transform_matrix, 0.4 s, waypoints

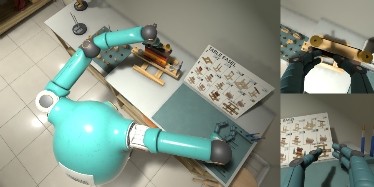R 304 -695 103, 90 -44 3, -44 -90 -9, 24, tips 0 -21 146, 12 20 147, -12 20 147. L 590 -132 267, 43 0 -90, -1 -100 -1, 30, tips 0 24 146, 12 -23 147, -12 -23 147. Base. Camera -25 -278 1102, 33 13 -93, 32 -95 -2
right matrix: -0.070 -0.435 0.898 0.304 -0.066 -0.896 -0.440 -0.695 0.995 -0.090 0.034 0.103; gripper: 0.024; thumb: 0.000 -0.021 0.146; index: 0.012 0.020 0.147; middle: -0.012 0.020 0.147
left matrix: 0.905 -0.008 0.426 0.590 -0.011 -1.000 0.005 -0.132 0.426 -0.009 -0.905 0.267; gripper: 0.030; thumb: 0.000 0.024 0.146; index: 0.012 -0.023 0.147; middle: -0.012 -0.023 0.147
base: 0.000 0.000 0.000

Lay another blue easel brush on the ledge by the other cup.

right matrix: 0.003 -0.670 0.742 0.264 0.001 -0.742 -0.670 -0.806 1.000 0.003 -0.001 0.090
left matrix: 0.904 -0.004 0.427 0.591 -0.008 -1.000 0.006 -0.132 0.427 -0.009 -0.904 0.266; gripper: 0.031; thumb: 0.000 0.025 0.145
